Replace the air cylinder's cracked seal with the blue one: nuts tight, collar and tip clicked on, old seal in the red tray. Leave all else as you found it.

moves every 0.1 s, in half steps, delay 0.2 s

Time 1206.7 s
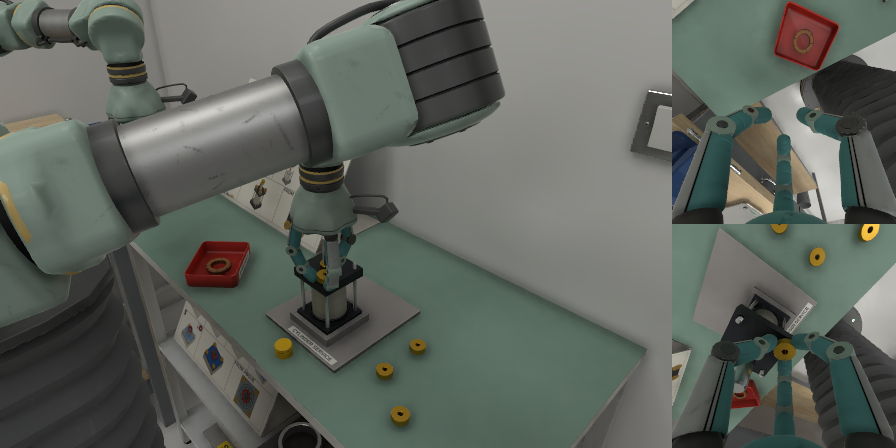C530 R496607399500600500427500431020t500483646i516509646m484510646e517520337 L417586456500600499570500428034t500525646i521487647m478487647e349529474

R501500497500546500500
R501500497500546500500
R500500496500546500500
R500500496500546500500
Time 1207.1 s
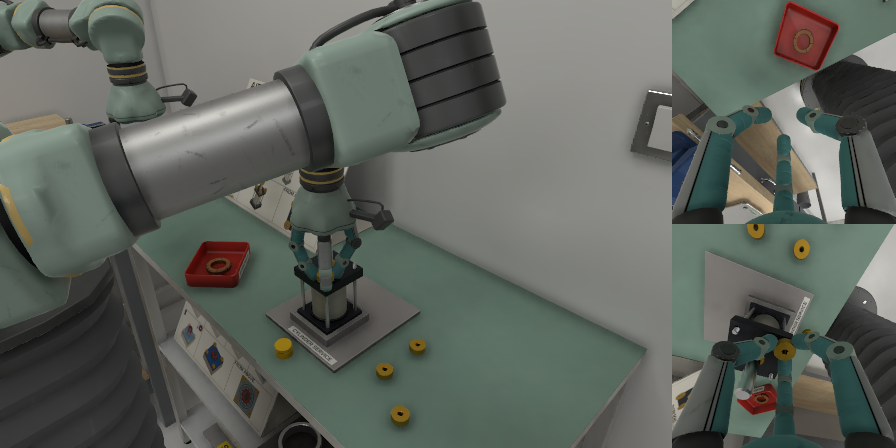C530 R496607399500600500412500453020t500483646i516509646m484510646e518521337 L417586456500600499570500428034t500525646i521487647m478487647e349529474

R500500496500544500500
R499500498500540500500
R499500498500532500500t500509496i485494493m514491492
R499500498500520500500
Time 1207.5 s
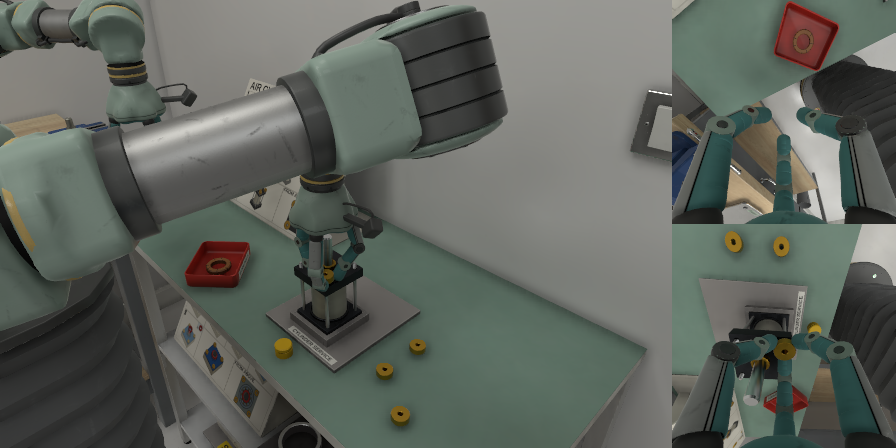C530 R496607399500600500402500479020t500483646i516509646m485510646e518522336 L417586456500600499570500428034t500525646i521487647m478487647e349529474

R500500496500510500500
hold
hold
hold
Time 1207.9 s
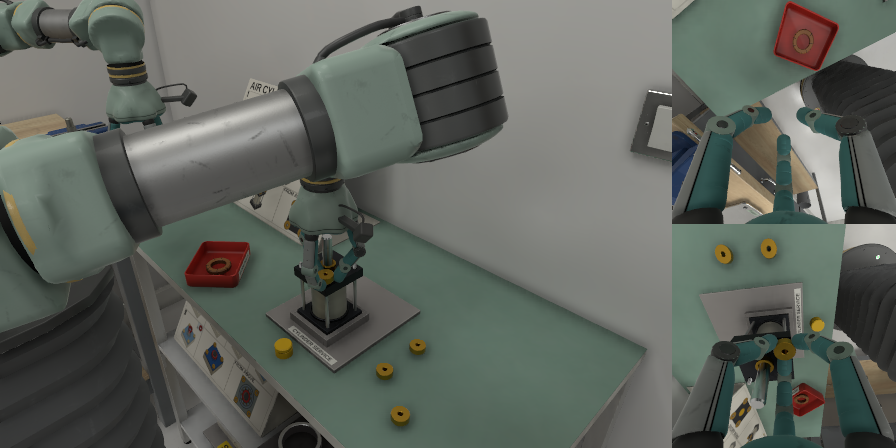C530 R496607399500600500400500490020t500483646i516510646m484510646e518523336 L417586456500600499570500428034t500525646i521487647m478487647e349529474

R499498498t500504498i492497497m507496497
R499494498t500501500i499500500m501500500
R499482498t500499500i501501500m499501500
R499468498t500497500i502501500m498501500
R499470498t500497499i503501499m497501499
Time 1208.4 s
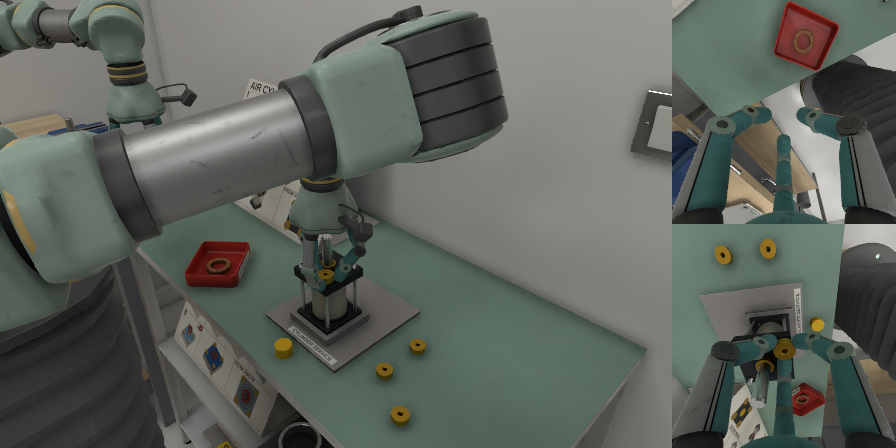C530 R497607399500600500400500491023t500482647i517511647m483511647e518522336 L417586456500600499570500428034t500525646i521487647m478487647e349529474

R498480496t500497500
R498494496t500498500m498501500
Rt500498500
hold
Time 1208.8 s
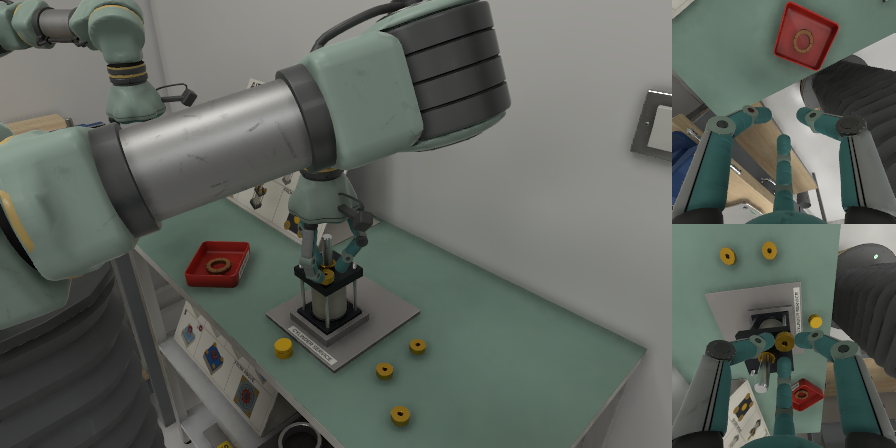C530 R496603399500600500400500491030t500478646i520512646m480512646e518520336 L417586456500600499570500428034t500525646i521487647m478487647e349529474

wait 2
R498498496500464500500t500504500i496498500m504497500
R498498496502430499500e495488507
R499498498502404499500
R499496498500398500500t500504500i496498500m504498500
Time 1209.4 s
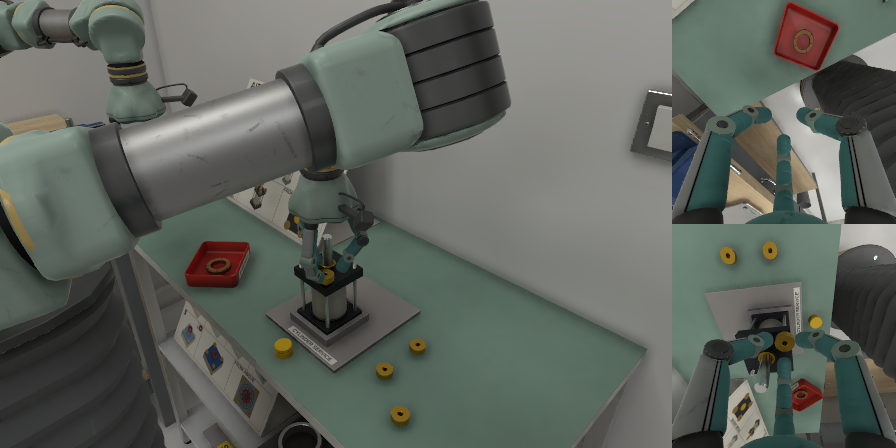C530 R496603399500600500402500479027t500479646i519511646m482511647e518519336 L417586456500600499570500428034t500525646i521487647m478487647e349529474

R499498498500396500500i496498500m504498500
R499498498500402500500t500504500i496498500
R501498497500432500500t500502499i496498498m504498498
Rt500510495i487492492m514492492
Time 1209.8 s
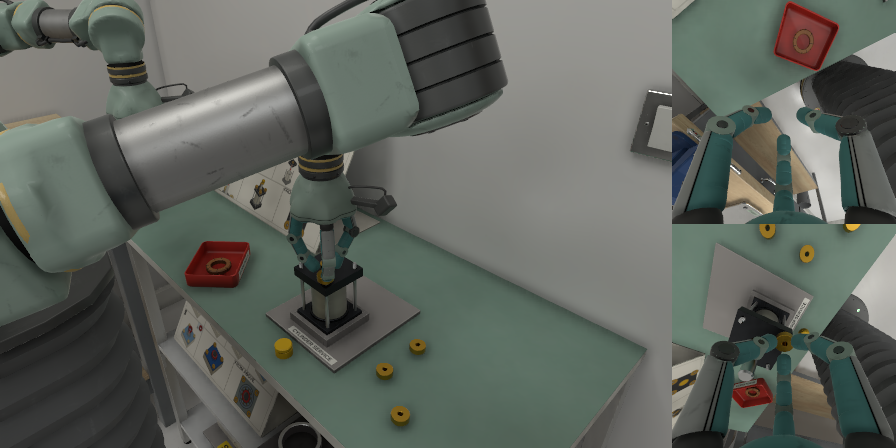C530 R496603399500600500432500426017t500483646i514508646m486508647e517517337 L417586456500600499570500428034t500525646i521487647m478487647e349528474

Rt500502499i496498498m504497498
Rt500509496i488493493m512493493
Rt500515492i481489487m519489486
R498498496t500518489i478488483m522488482
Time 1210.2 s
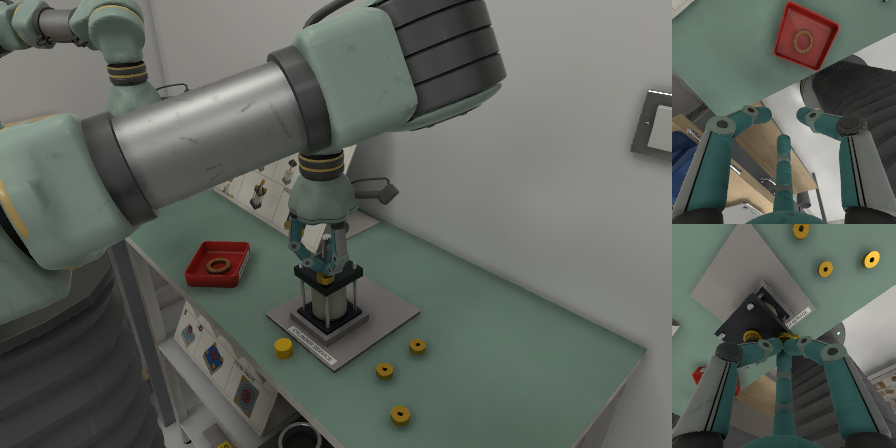C530 R497603399500600500450500413002t500489644i507504643m493503643e517516337 L417586456500600499570500428034t500525646i521487647m478487647e349529474

R498508496t500511494i485492490m515492489
R498516496500506500500t500499500i499500499m501500499
R499516498500542500500t500492503i509506504m491506504
R499508498500584500500t500490504i510506504m490506504
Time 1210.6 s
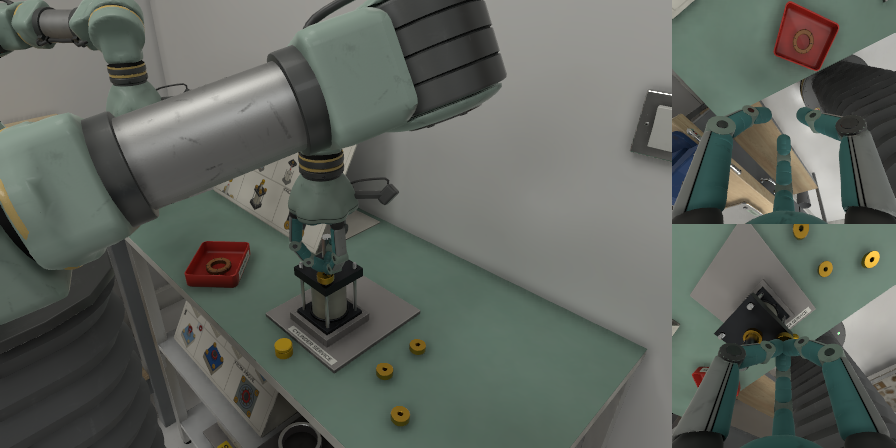C530 R496604399500600500450500413000t500492643i506502642m495502642e517517337 L417586456500600499570500428034t500525646i521487647m478487647e349528474

R500508496500614500500t500489505
R500508496500626500500t500489505i507505504m491504504
R500510496500628500500i507505504m492504504e504520500
R500508496498620501500t500503498i501502501m498500501
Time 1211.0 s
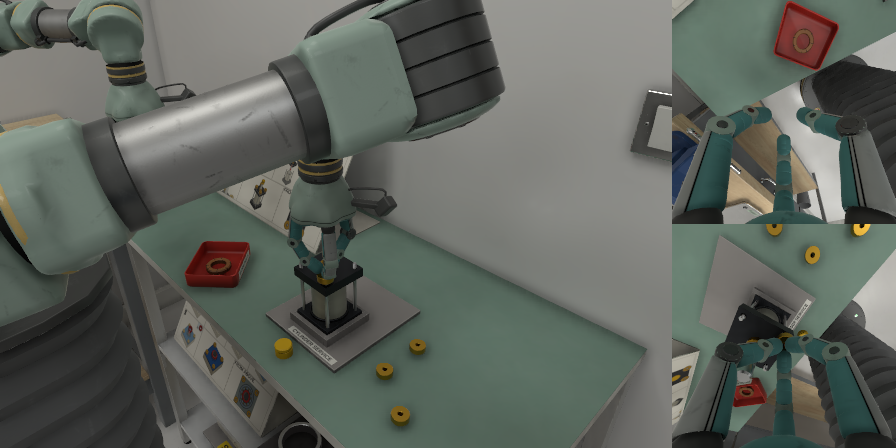C530 R496604399500600500415501447010t500484646i511504643m491506643e518520336 L416586456500600499570500428034t500525646i521487647m478487647e349529474

R500500496498584501500t500512495i494498498m505496498
R498490496498538501500t500517492i487494493m512492493
R500488496500472500500t500517491i482491488m517489488
R498488496502420499500t500494503i508505505m492505505
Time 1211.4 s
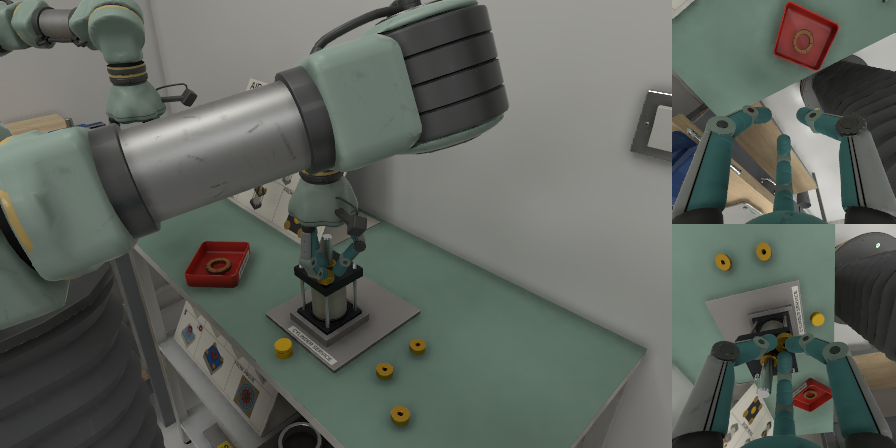C530 R496604399500600500400500508004t500488644i508504643m492505643e518521336 L417586456500600499570500428034t500525646i521487647m478487647e349529474

R497494495502386499500
R498496496500376500500i508506505
R499496498500374500500
R500500500500382500500
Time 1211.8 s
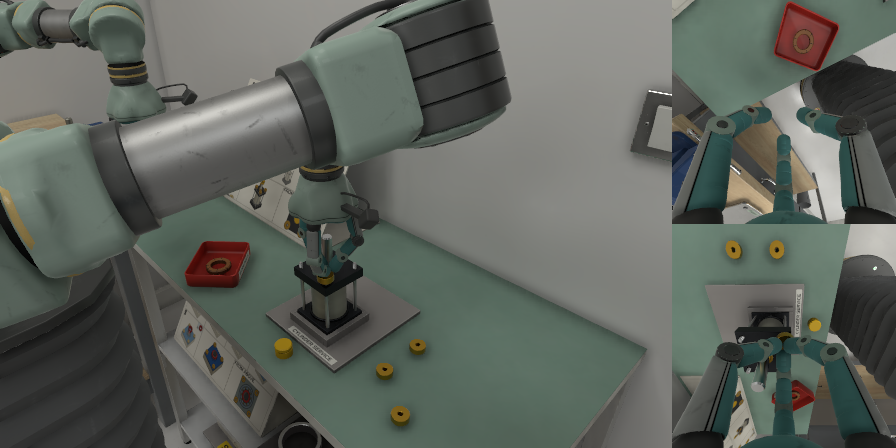C530 R496603399500600500408501462012t500485646i512506646m488507646e518518336 L417586456500600499570500428034t500525646i521487647m478487647e349528474

R499510498501416502500
R498516496500464500500
R500514496500530500500e501512506
R500510496500582500500e502514504
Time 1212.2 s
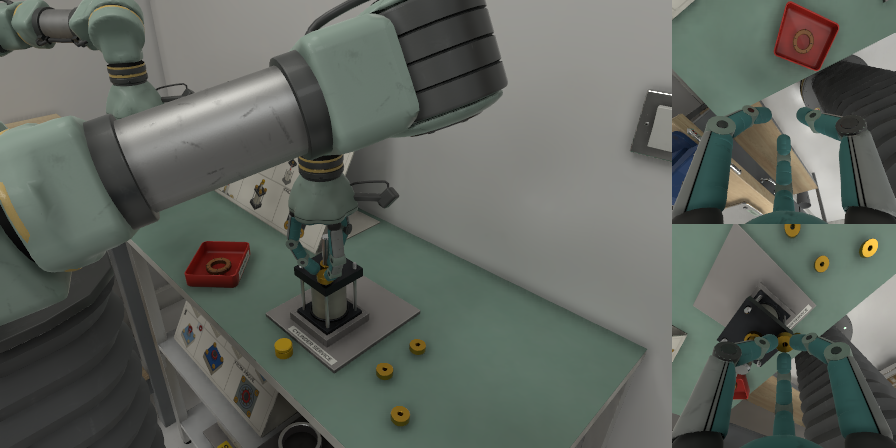C530 R496604399500600500448500414017t500483647i514508647m486508647e517518337 L417586456500600499570500428034t500525646i521487647m478487647e349528474

R501510497500614500500
R501508497500626500500
R501508497500630500500
R501506497500624500500i500503501m498500500
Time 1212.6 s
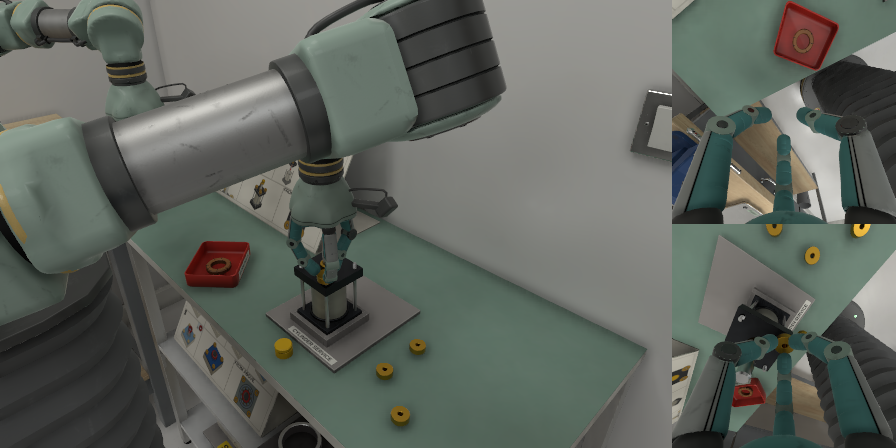C530 R496604399500600500415500447016t500483647i515507646m487508646e518519337 L416586456500600499570500428034t500525646i521487647m478487647e349529474

R498498496500586500500
R499490498500538500500m498500501
R499488498500472500500i499503502m498499501
R499490498500420500500i499503501m500499500
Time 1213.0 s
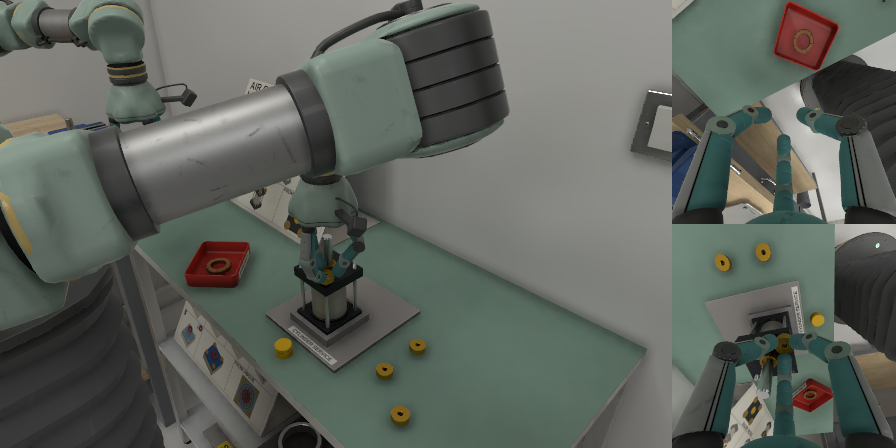C530 R496604399500600500400500508017t500483647i515507646m486509646e518521336 L417586456500600499570500428034t500525646i521487647m478487647e349529474

R498494496500388500500i499500500m501500500
R498496496500376500500i500498499e493482508
R498496496501374502500m501500500
R499498498503380501500
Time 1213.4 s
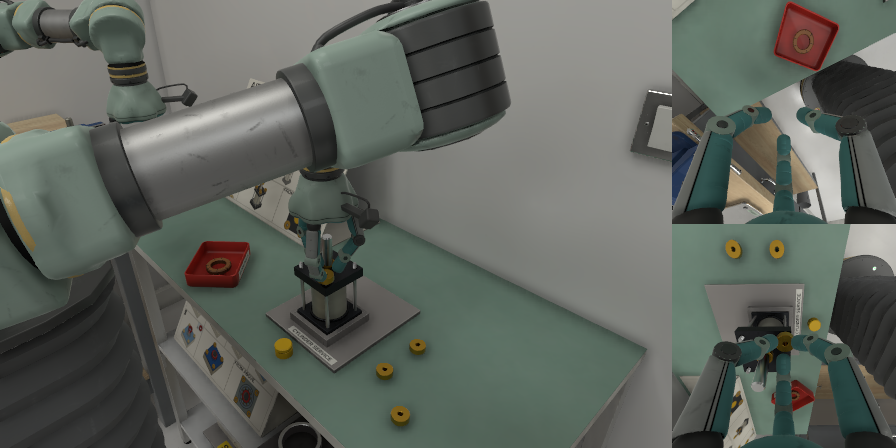C530 R496603399500600500408500462018t500483647i514510647m485508647e518519336 L417586456500600499570500428034t500525646i521487647m478487647e349528474

R499508498502418499500
R499516498500466500500
R500516496500530500500
R500510496500582500500
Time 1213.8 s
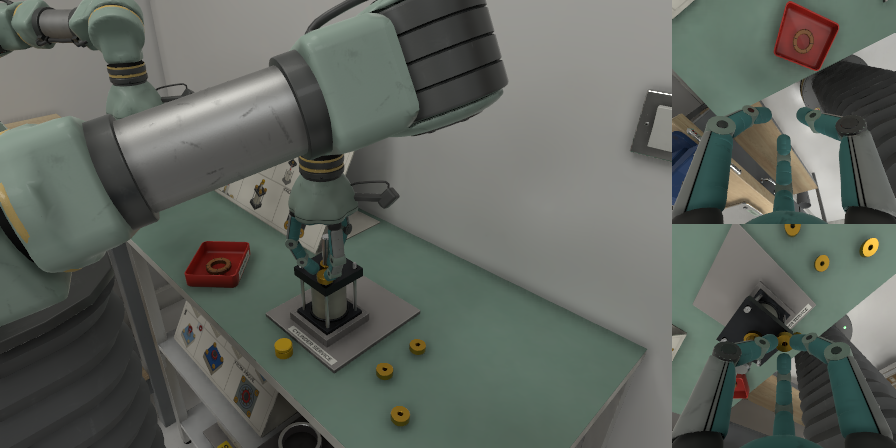C530 R496604399500600500448500415017t500483647i514508647m486508647e517518337 L417586456500600499570500428034t500525646i521487647m478487647e349528474

R500508496500614500500
R501508497500626500500i500502501
R501508497500628500500t500501500e504520503
R501506497500622500500i500503502
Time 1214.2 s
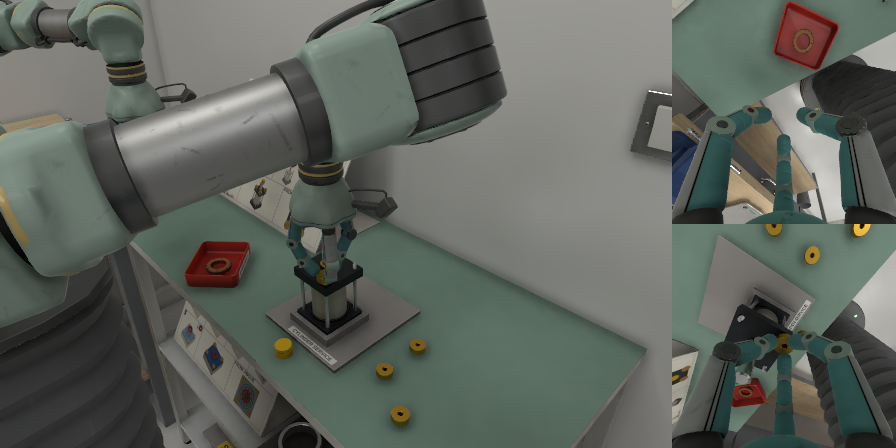C530 R496605399500600500415500447017t500483647i515506646m486509646e518520336 L416586456500600499570500428034t500525646i521487647m478487647e349529474

R499498498500586500500
R499490498500538500500i499503502m499499501
R499488498500474500500i499504502
R499490498500422500500i499503500m499499500
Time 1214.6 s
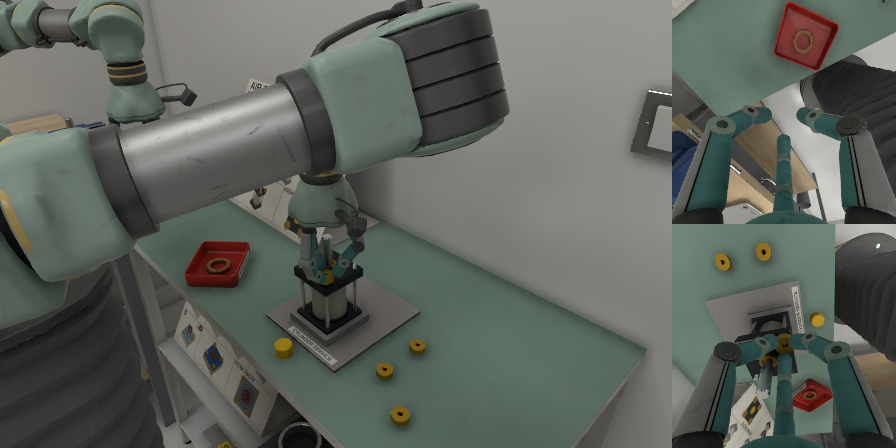C530 R496604399500600500400500507017t500483647i515507647m486509647e518521336 L417586456500600499570500428034t500525646i521487647m478487647e349528474

R498494496500388500500i500500499
R498496496500376500500i500498499m500500499
R498496496500374500500
R499498498501380502500
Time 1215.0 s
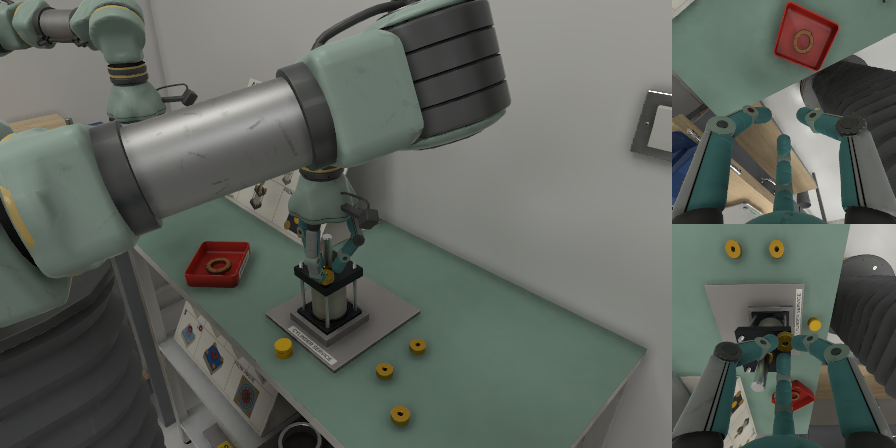C530 R496603399500600500408500462017t500484647i514510647m485508647e518519336 L417586456500600499570500428034t500525646i521487647m478487647e349528474

R501508497501416502500
R501518497500464500500
R498516496500530500500
R498508496500582500500e502514504
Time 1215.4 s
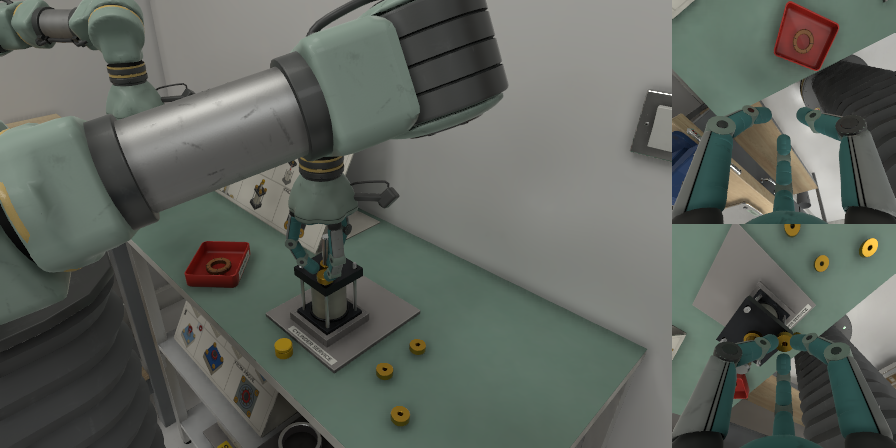C530 R496604399500600500448500414017t500484647i514509647m485508646e517518337 L417586456500600499570500428034t500525646i521487647m478487647e349528474

R500508496500616500500m500500501e503516501
R501506497500626500500
R501506497499630498500
R498506496500622500500i499501500
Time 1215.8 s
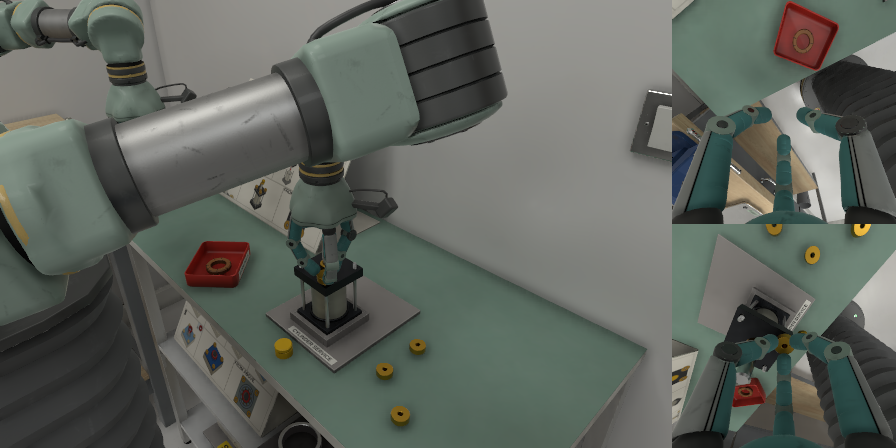C530 R496605399500600500415500447017t500484647i515508647m486508646e518520336 L417586456500600499570500428034t500525646i521487647m478487647e349528474

R498496496500586500500
R498488496500538500500t500499500m499500502
R499488498500472500500
R499490498500420500500m499500501
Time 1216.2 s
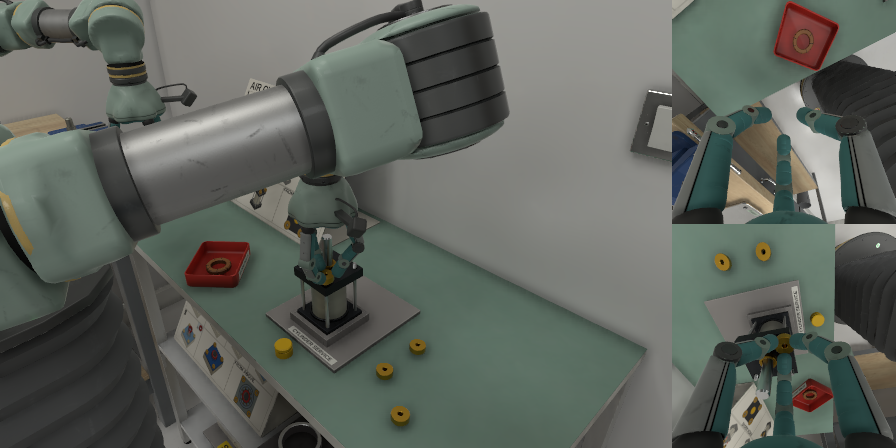C530 R496604399500600500400500508017t500484647i515508647m486509646e518522336 L417586456500600499570500428034t500525646i521487647m478487647e349528474

R499494498500388500500t500501500m500500499
R498496496500378500500t500501500
R498498496500374500500
R499498498501380502500
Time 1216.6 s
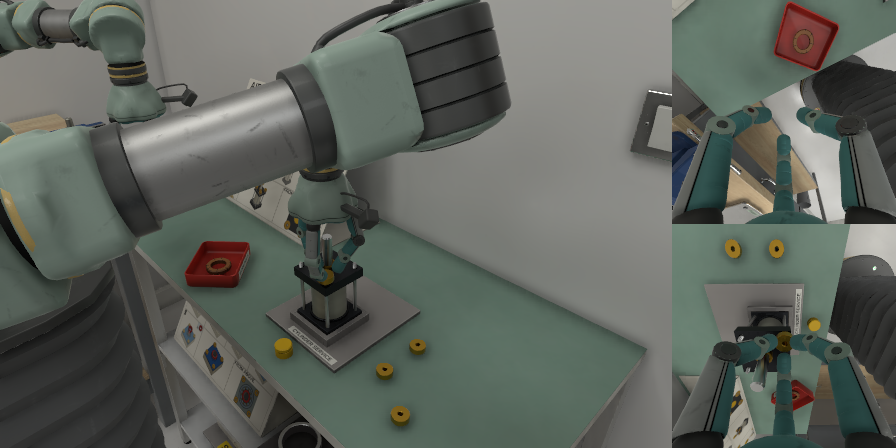C530 R496603399500600500408500462017t500483647i514509647m486509647e518519336 L417586456500600499570500428034t500525646i521487647m478487647e349528474

R501508497500416500500
R501516497502464499500
R500516496502530499500e501514506
R500508496500582500500e502514504
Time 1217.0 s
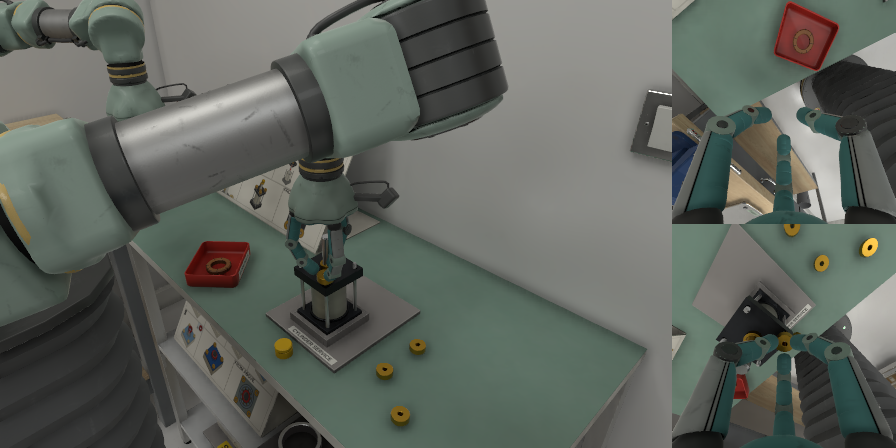C530 R496604399500600500448500414017t500484647i514509647m486509647e517518337 L417586456500600499570500428034t500525646i521487647m478487647e349528474

R501508497500616500500e504520503
R501508497500626500500m499499501e504522500
R501506497500630500500e504522500
R500506496500622500500
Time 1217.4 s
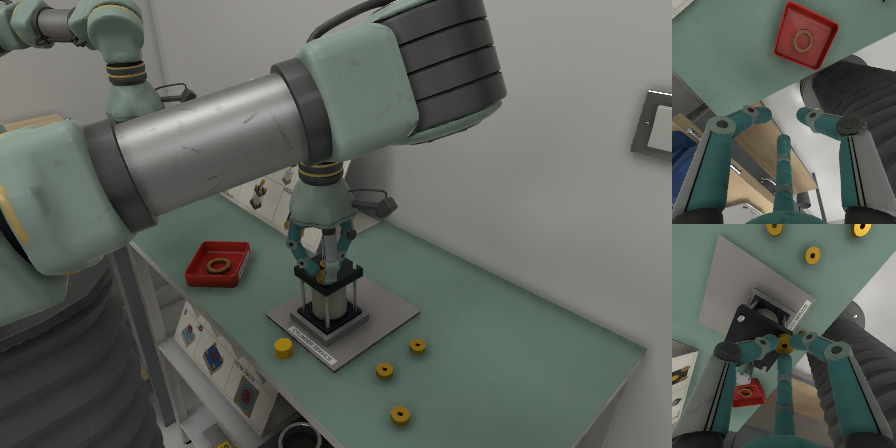C530 R496605399500600500415501447017t500484647i515508646m487509646e518520336 L416586456500600499570500428034t500525646i521487647m478487647e349528474

R500506496500586500500
R498508496500544500500m498498501
hold
hold
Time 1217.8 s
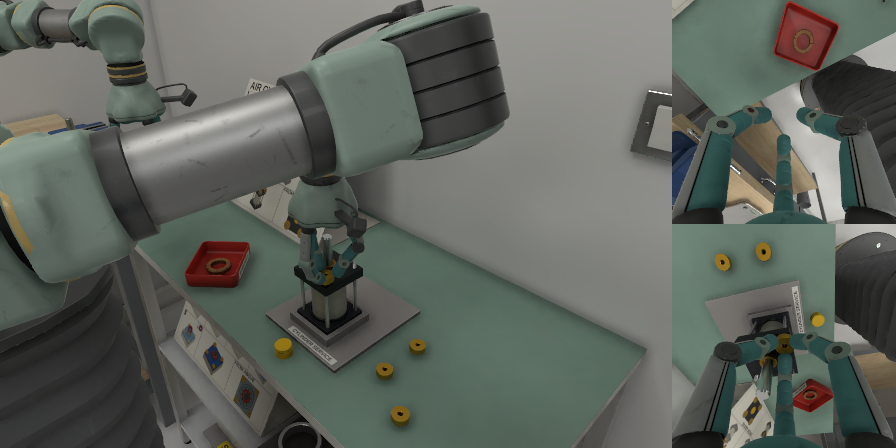C530 R496605399500600501400500508017t500484647i515508646m487509646e519522336 L417586456500600499570500428034t500525646i521487647m478487647e349528474

R501506497i498501500m498499501
R501504497498502501500m497499501
R501496497t500500499i498502500
R499488498500494500500
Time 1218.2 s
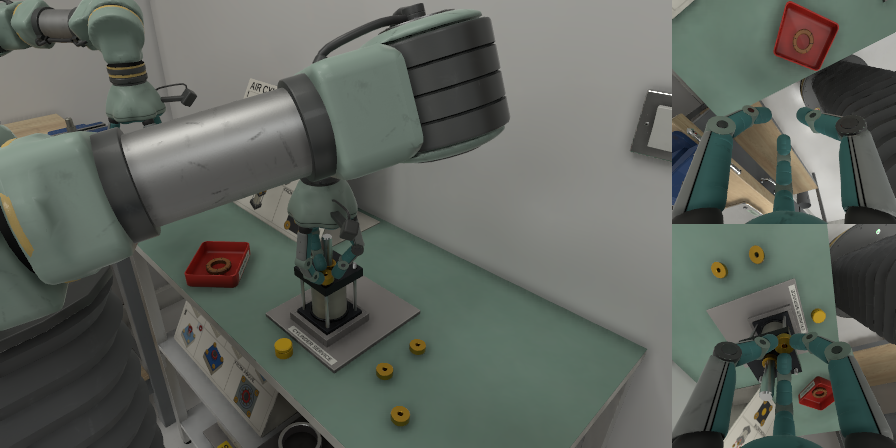C530 R496605399500600501401500511017t500483647i515508646m487508646e519522336 L417586456500600499570500428034t500525646i521487647m478487647e349528474

R499488498500458500500m498499501
R499490498500418500500
R498494496500388500500t500500501i500499501m501501500
R498496496502376499500i501499500m502501499
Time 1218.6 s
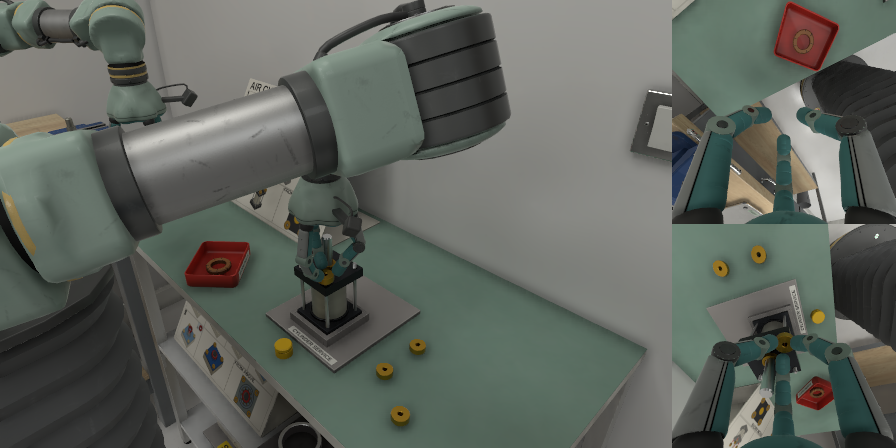C530 R497604399500600500400500497018t500483646i513510646m484507647e518521336 L417586456500600499570500428034t500525646i521487647m478487647e349528474

R498498496503374501500
R499500498501380502500
R501508497500418500500
R501516497500464500500
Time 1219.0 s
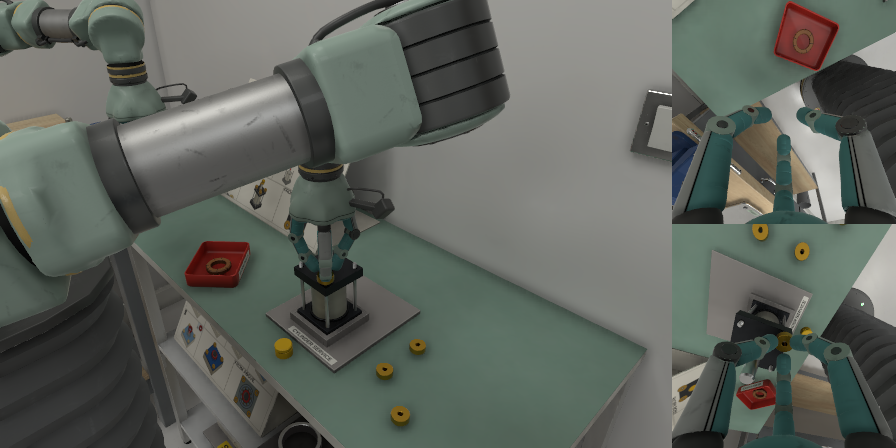C530 R496603399500600500429500430017t500483647i514509647m486508646e518518336 L417586456500600499570500428034t500525646i521487647m478487647e349528474

R498514496500530500500
R500508496500582500500e502514504
R501508497499616498500
R501508497499626498500m498500502
